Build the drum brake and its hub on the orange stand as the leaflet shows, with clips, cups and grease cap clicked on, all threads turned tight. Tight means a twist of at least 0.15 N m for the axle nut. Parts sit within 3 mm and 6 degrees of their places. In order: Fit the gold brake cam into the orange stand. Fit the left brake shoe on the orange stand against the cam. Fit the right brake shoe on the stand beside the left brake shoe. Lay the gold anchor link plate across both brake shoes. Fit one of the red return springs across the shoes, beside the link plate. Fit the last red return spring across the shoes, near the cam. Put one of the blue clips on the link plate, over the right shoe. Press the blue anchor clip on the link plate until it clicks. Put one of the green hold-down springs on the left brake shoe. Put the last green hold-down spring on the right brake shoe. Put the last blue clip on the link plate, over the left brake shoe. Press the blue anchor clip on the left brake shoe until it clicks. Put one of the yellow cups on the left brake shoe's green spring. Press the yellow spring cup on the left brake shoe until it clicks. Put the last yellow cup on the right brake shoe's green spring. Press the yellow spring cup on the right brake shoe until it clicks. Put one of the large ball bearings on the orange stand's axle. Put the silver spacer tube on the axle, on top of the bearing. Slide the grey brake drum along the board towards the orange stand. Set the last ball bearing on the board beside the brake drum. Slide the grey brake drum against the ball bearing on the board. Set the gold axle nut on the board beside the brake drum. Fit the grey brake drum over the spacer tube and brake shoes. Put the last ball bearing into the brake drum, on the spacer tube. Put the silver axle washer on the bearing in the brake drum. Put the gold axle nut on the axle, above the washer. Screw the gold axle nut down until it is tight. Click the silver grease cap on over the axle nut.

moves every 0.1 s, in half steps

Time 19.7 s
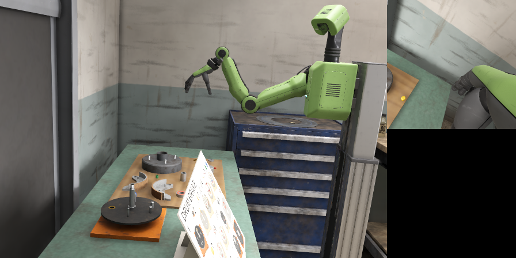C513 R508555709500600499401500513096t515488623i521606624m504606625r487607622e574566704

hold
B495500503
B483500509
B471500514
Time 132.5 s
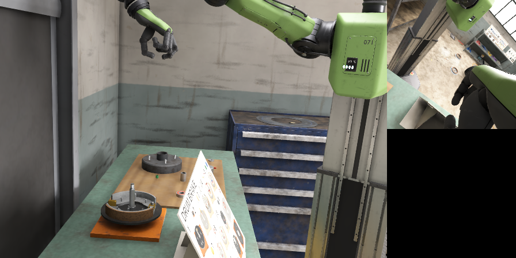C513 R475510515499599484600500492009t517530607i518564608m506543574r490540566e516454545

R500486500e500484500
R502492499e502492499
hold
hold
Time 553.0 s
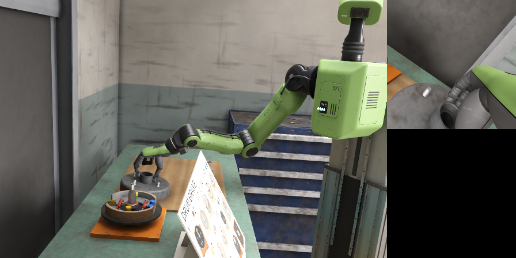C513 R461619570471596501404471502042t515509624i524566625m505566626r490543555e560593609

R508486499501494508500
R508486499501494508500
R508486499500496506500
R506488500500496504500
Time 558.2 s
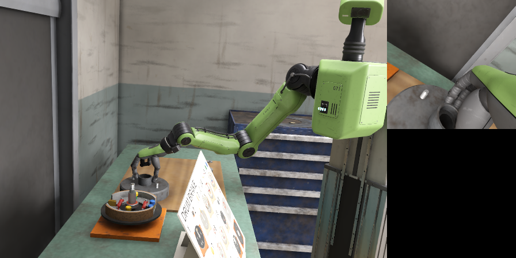C513 R460620570481598502402481512048t512505624i524568625m506568626r490543555e556592603

Rt501495500i500512500m500512500r500499503
Rt502491499i499521499m500520499r500499505
Rt502497500i499517500r500499505
Rt502503500r500499506
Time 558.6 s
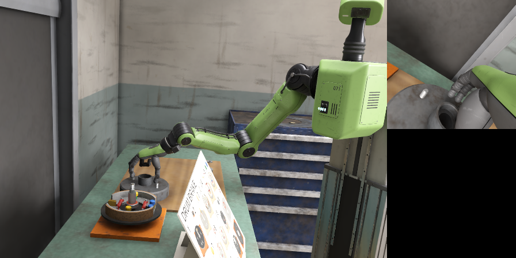C513 R460620570481598502402481512074t514499624i524588625m506588625r490541561e556592604

Rt501506501i500502500m500502500r500499505
Rr500499504
Rt500502500
hold
Rt500501500
hold
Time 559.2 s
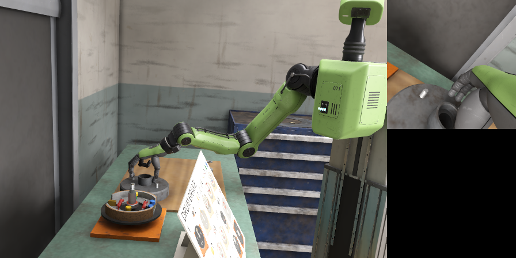C513 R460620570481598502402481512069t515505624i524589625m506588625r490540566e556592604

R500488500500500500500
R500470500500502500500
R514460499500506500500t500505500i500494500m500495500
R539462495499506496500
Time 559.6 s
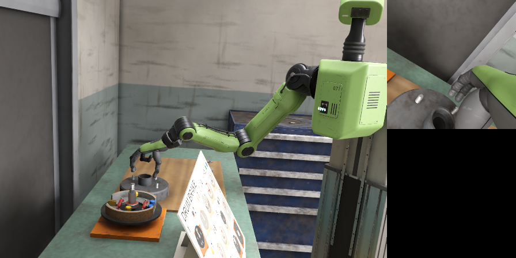C513 R462614570482598503403481514063t515508624i524585625m506586625r490540566e555591604

R572476493499506492500t500505500i500494500m500495500
R603492494498506490500t500505500i500496500m500495500
R623504496497506488500t500501500i500499500m500499500
R629504501499506486500t501508500i500496500m500496499r500500499
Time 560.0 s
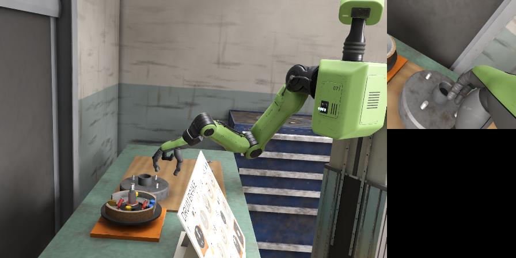C513 R485612569489599502402488519054t515512624i524581625m506581625r490540566e564594610

R630502502499506486500t500502500i500499500m500498500r500500501
R628498503497506486500t500506500i500496500m500496500r499500500
R616496506497506486500t500498500i500501500m500500501r500500501
R595494508499504487500t500498500i500501500m500501500
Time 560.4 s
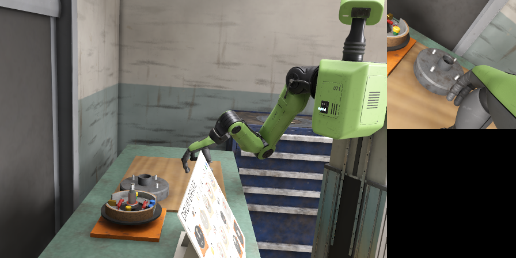C513 R509611571496600501403496523047t515517624i524578625m506578625r490540566e576596618

R562496505
R526500500
R506502498499502498500
hold
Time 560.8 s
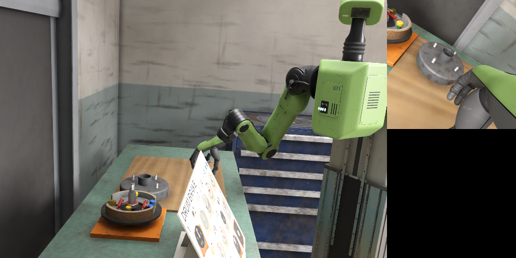C513 R517611572499600500403499524051t515514624i524579625m506580625r490540566e580597619

hold
B500500495
B500500481
B500500463
